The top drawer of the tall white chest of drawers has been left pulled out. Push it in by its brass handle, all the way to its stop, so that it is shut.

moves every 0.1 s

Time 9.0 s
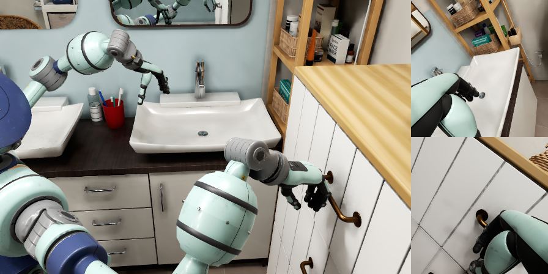C531 R552624389524597506592475529011t515533624i521560625m504559625r488561622e476637330 L455618513500600500435500424096t515512623i521394624m504394625r487393622e366601518

R507508497e500491502
R507507497m499517503
R508507497
R509508497r500501500
R510508497m499520503
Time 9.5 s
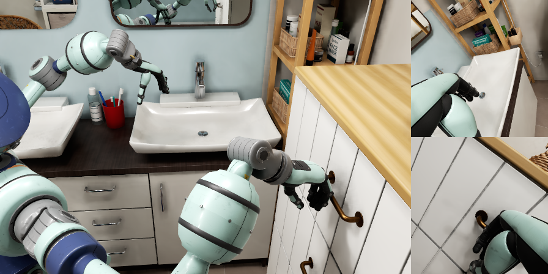C531 R553624389524597506592475529010t515533624i521560625m504556625r488558621e477636330 L455618513500600500435500424096t515512623i521394624m504394625r487393622e366601518

R501505497500500501500m499523503r500504501
R500506497m499525504r499506501
Rm499522503 L503502500
Rr500501500
Rm500522504
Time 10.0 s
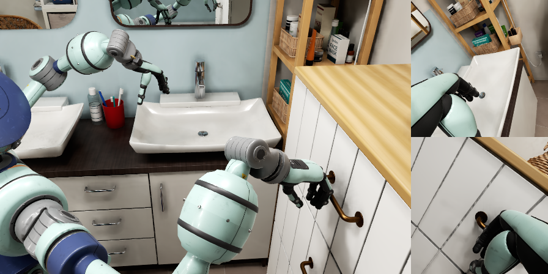C531 R553623390526596506592474528012t515533624i521560625m504560625r487562621e477637330 L455618513500600500435500424096t515512623i521394624m504394625r487393622e366601518

hold
R499508496t500497500i500503500m500525503r500503500
R491508496t500493500i500507500m500529502r500506500e494493495
R481507496t500490500i500510500m500531500r500509500e489490490
R471504495499499501500t500489500i500511500m501530497r500510500e484490485
